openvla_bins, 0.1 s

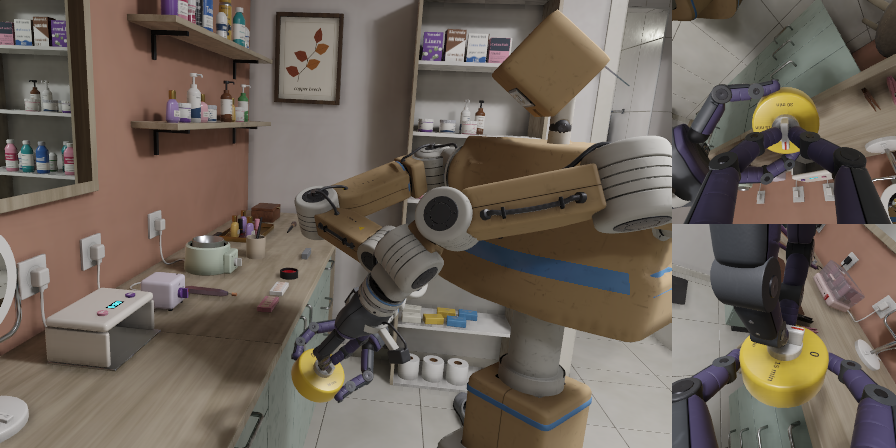R -25 237 806, -64 55 -54, -74 -63 24, 75, tips 0 -46 146, 0 46 146. L -7 208 776, -42 70 58, -72 13 -68, 5, tips 0 12 147, 0 -9 147. Camera 524, 5 -98 -21

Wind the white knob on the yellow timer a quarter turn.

128 128 128 128 128 128 122 128 128 128 128 128 128 128 128 128 128 128 128 0 128 122 124 128 137 122
